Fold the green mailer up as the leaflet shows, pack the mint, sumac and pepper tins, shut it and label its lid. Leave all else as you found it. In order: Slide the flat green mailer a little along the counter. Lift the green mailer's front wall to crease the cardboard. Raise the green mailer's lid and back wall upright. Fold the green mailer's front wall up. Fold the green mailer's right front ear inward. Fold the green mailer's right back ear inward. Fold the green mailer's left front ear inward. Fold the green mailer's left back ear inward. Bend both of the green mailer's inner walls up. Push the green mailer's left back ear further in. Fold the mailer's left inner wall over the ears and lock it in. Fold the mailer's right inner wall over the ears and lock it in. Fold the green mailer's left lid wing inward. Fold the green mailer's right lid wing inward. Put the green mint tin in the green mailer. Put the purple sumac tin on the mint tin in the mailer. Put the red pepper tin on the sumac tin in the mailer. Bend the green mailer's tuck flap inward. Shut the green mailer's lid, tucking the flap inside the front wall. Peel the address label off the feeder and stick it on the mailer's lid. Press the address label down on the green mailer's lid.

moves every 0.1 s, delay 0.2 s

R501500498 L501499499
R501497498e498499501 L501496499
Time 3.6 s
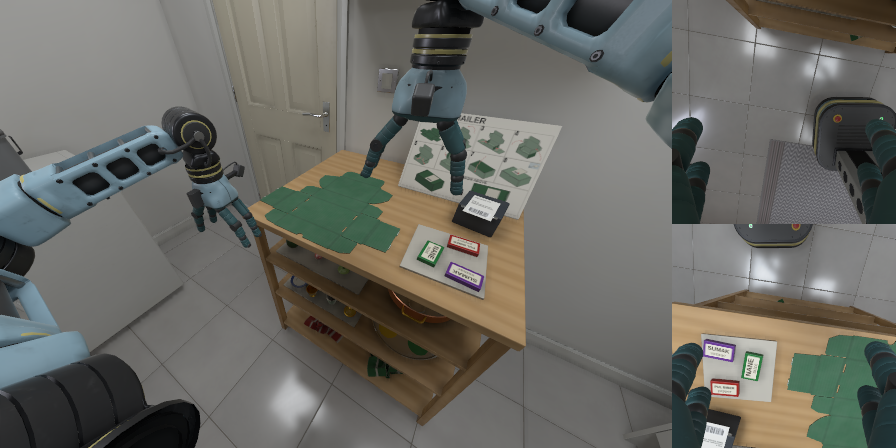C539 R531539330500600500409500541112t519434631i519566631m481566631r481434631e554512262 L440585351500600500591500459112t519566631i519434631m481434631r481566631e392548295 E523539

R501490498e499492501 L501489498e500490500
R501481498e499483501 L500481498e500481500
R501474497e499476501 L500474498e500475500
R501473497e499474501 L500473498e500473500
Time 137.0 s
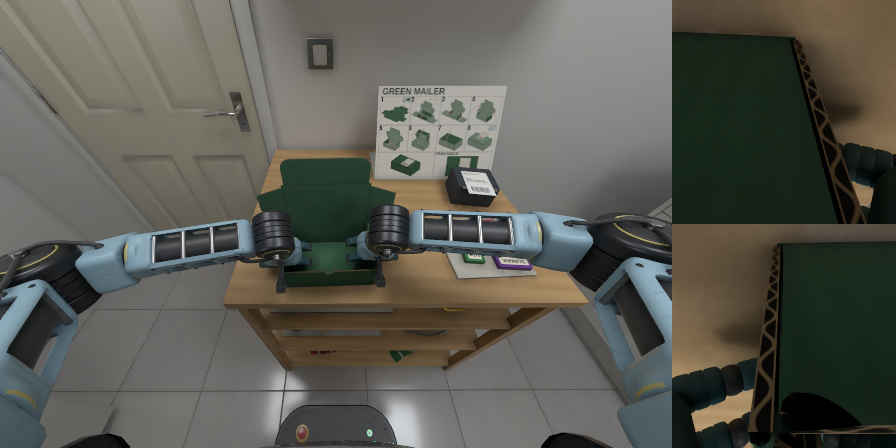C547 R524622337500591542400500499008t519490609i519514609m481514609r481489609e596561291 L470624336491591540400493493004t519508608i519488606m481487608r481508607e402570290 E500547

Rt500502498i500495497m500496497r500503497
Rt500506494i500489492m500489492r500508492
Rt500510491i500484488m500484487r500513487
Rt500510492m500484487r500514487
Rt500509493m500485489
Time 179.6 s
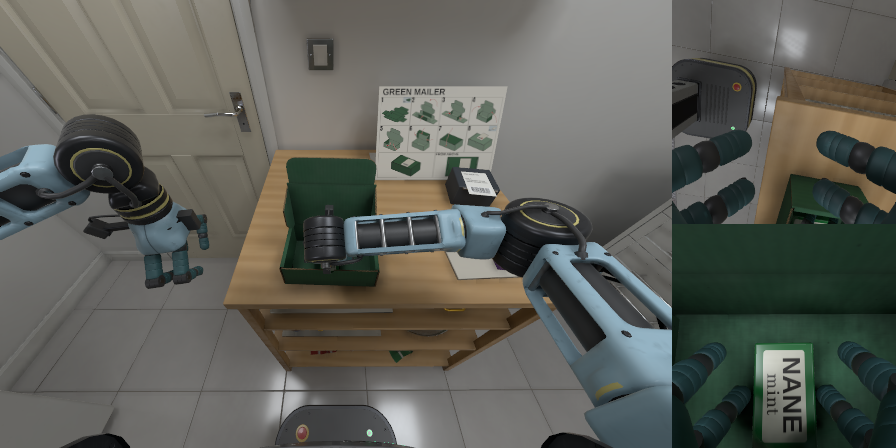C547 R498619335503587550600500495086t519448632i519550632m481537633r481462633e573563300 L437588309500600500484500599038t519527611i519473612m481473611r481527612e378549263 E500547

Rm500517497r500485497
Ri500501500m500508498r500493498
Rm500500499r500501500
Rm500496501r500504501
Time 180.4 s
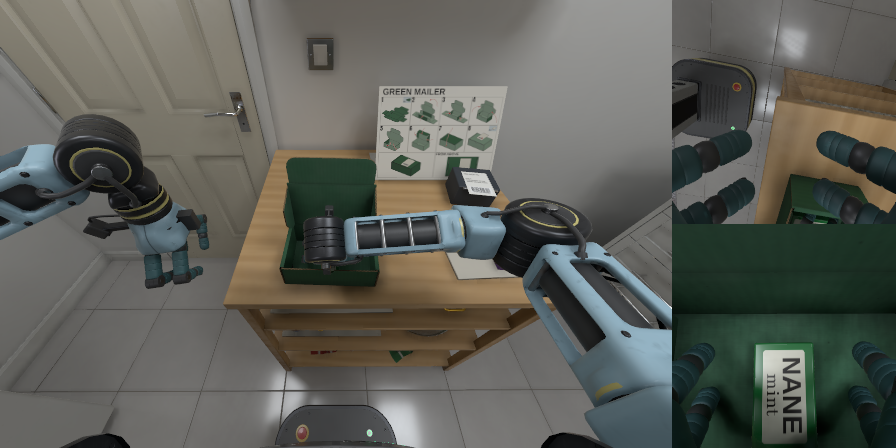C547 R499619335503587550600500495098t519443631i519557631m481558631r481442631e573563300 L437588309500600500484500599038t519527611i519473612m481473611r481527612e378549263 E500547

R501482499
R501478499
R501470497
R502457494499501500500
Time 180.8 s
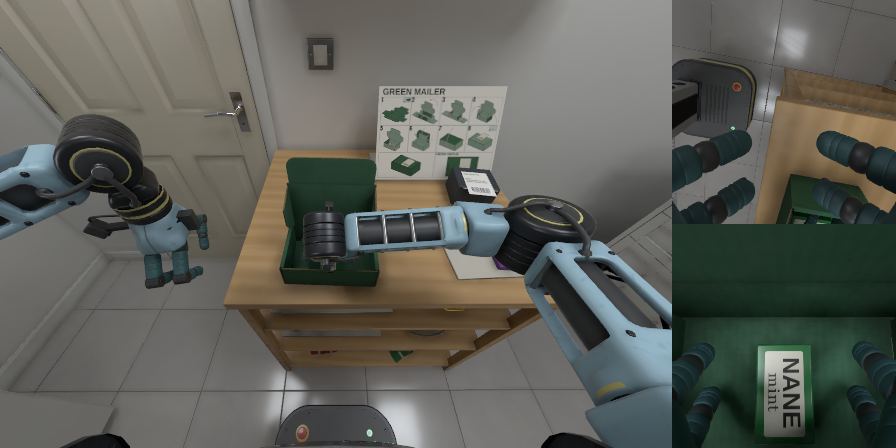C547 R498616335502587550600500495098t519443631i519557631m481557631r481443631e573562300 L437588309500600500484500599038t519527611i519473612m481473611r481527612e378549263 E500547

R506450485497500500500
R515454473493500500500
R527464465490500500500
R540475464488500500500
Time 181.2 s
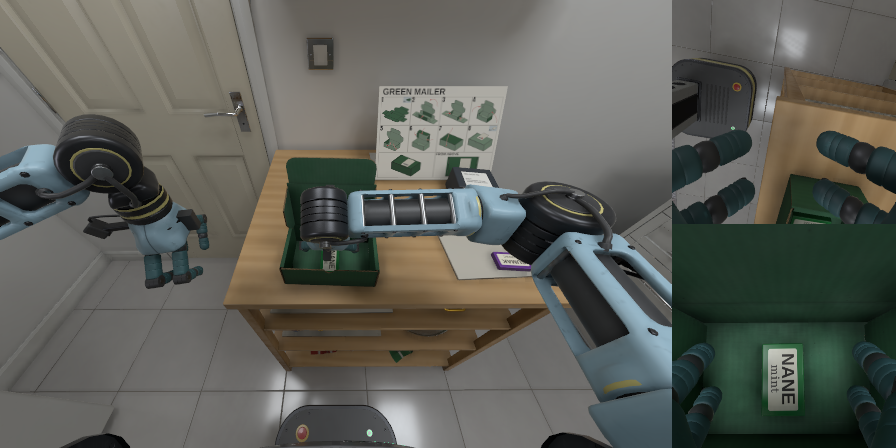C547 R499603332502588548600500495098t519443631i519557631m481557631r481443631e574556301 L437588309500600500484500599038t519527611i519473612m481473611r481527612e378549263 E500547

R552485469489500500500
R561491478492500500500
R566495487494501499500
R568497495496501499500
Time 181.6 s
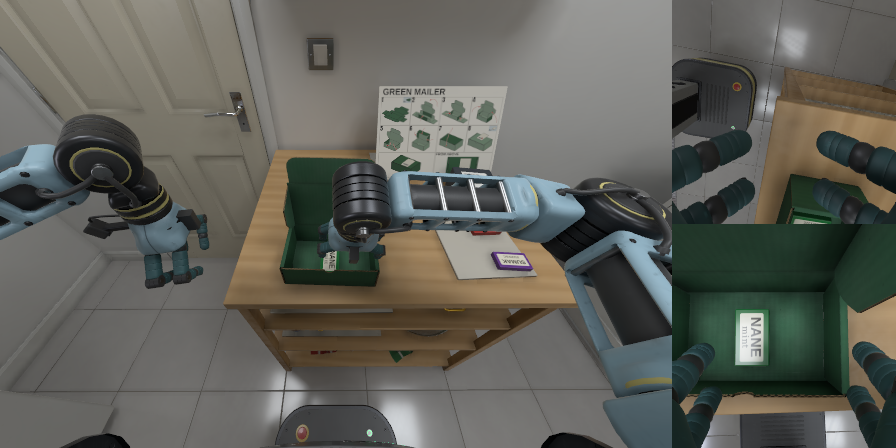C547 R512595322501592538600501495098t519443631i519557631m481557631r481443631e585553298 L437588309500600500484500599038t519527611i519473612m481473611r481527612e378549263 E500547

R568497501
R568497505
R568497507
R568497509502501499500
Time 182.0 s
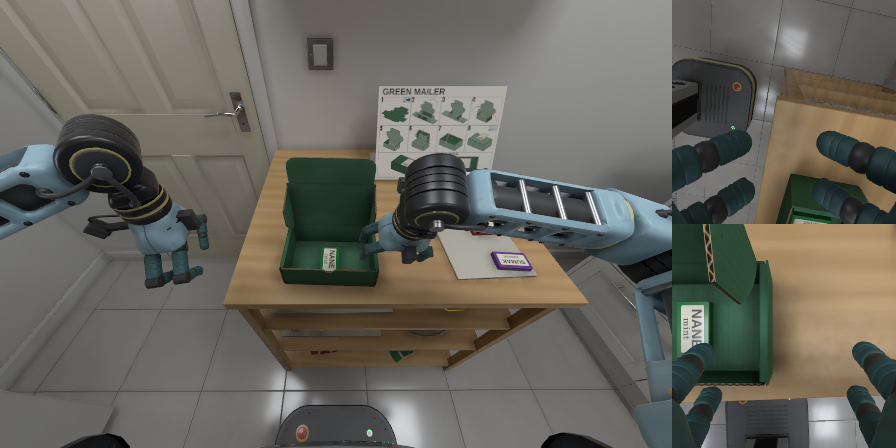C547 R533593320501594535600501495098t519443631i519557631m481557631r481443631e604554286 L437588309500600500484500599038t519527611i519473612m481473611r481527612e378549263 E500547

R568497510503501499500
R568496510505501499500
R567496510505501499500
R567496510505501499500
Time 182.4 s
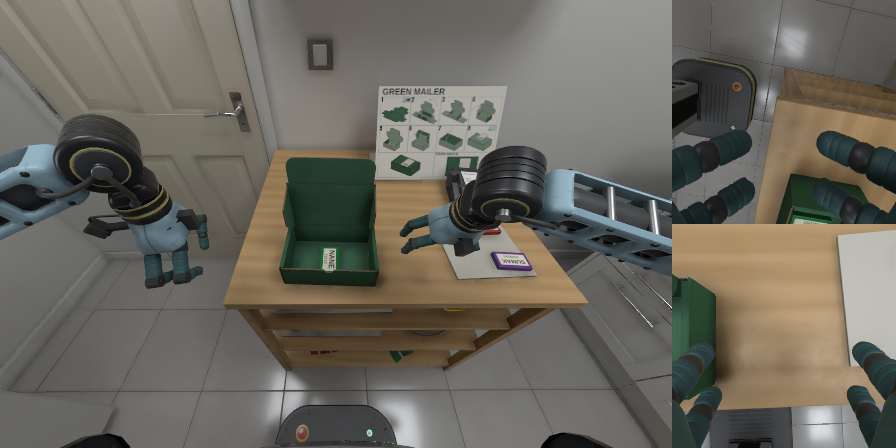C547 R555592323501593536600501495098t519443631i519557631m481557631r481443631e618554268 L437588309500600500484500599038t519527611i519473612m481473611r481527612e378549263 E500547

R567496510505502499500
R567496510505502499500
R567497510505501499500
R567496511505501499500
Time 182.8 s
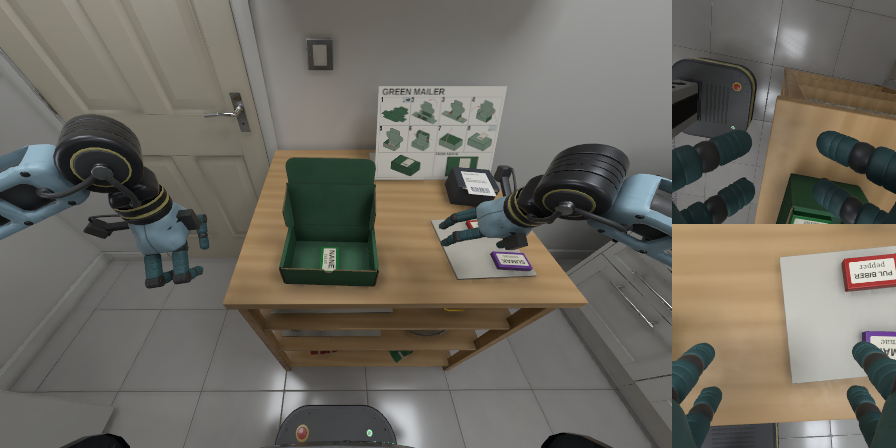C547 R577591326502591541600501493098t519443631i519557631m481557631r481443631e626553250 L437588309500600500484500599038t519527611i519473612m481473611r481527612e378549263 E500547

R567496511505501499500
R566496510506501499500
R557505509505501499500e501500479
R542522506504501499500e500503486 Le500498500
